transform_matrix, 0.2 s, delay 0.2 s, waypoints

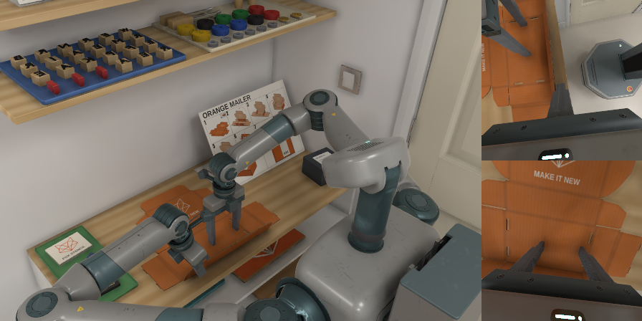R 561 -86 15, 1 0 -100, -2 -100 0, 89. L 469 86 47, 2 -34 -94, -100 2 -3, 0. Base. Camera -249 641 1055, 59 -57 -57, -69 -72 2
right matrix: 1.000 -0.017 0.006 0.561 -0.017 -1.000 0.000 -0.086 0.006 0.000 -1.000 0.015; gripper: 0.089
left matrix: -0.027 -0.999 0.018 0.469 -0.941 0.020 -0.338 0.086 0.337 -0.026 -0.941 0.047; gripper: 0.000
base: 0.000 0.000 0.000

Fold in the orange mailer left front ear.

right matrix: 1.000 -0.008 0.002 0.559 -0.008 -1.000 0.000 -0.088 0.002 0.000 -1.000 0.000; gripper: 0.090
left matrix: -0.018 -1.000 -0.003 0.467 -0.931 0.018 -0.364 0.101 0.364 -0.004 -0.931 0.045
